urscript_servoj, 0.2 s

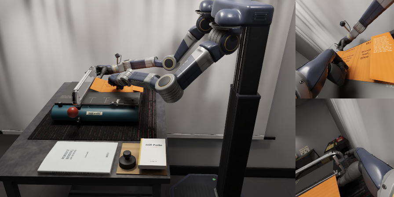R joints 10 41 17 36 78 -30 -29, 757 -265 108, 61 68 -39, 78 -61 16, 96, tips 14 -11 123, 21 106 124, 4 106 125, -13 107 122, -28 104 102. L joints 22 55 -87 68 88 -18 -35, 579 -89 105, 24 -39 -89, -46 76 -46, 0, tips 21 -44 80, 17 -48 124, 6 -44 75, -10 -40 66, -22 -39 60. Torso joints 731. Base. Camera 366 1278 690, 2 -90 -43, -100 -3 0
servoj([0.1761, 0.7197, 0.3037, 0.6219, 1.3617, -0.5304, -0.5090]) # right
rq_move(0) # right
set_thumb([0.014, -0.011, 0.123]) # right
set_index([0.021, 0.106, 0.124]) # right
set_middle([0.004, 0.106, 0.125]) # right
set_ring([-0.013, 0.107, 0.122]) # right
set_little([-0.028, 0.104, 0.102]) # right
servoj([0.3776, 0.9670, -1.5202, 1.1823, 1.5425, -0.3199, -0.6160]) # left
rq_move(255) # left
set_thumb([0.021, -0.044, 0.080]) # left
set_index([0.017, -0.048, 0.124]) # left
set_middle([0.006, -0.044, 0.075]) # left
set_ring([-0.010, -0.040, 0.066]) # left
set_little([-0.022, -0.039, 0.060]) # left
set_torso([0.731])
set_base([0.000, 0.000, 0.0000])

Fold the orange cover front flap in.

servoj([0.1620, 0.6036, 0.1929, 0.9266, 0.9706, -0.4794, -0.0324]) # right
set_thumb([0.015, -0.012, 0.123]) # right
servoj([0.3731, 0.9640, -1.5216, 1.1745, 1.5433, -0.3210, -0.6205]) # left
set_thumb([0.022, -0.045, 0.081]) # left
set_index([0.017, -0.047, 0.125]) # left
set_base([0.000, 0.000, 0.0001])
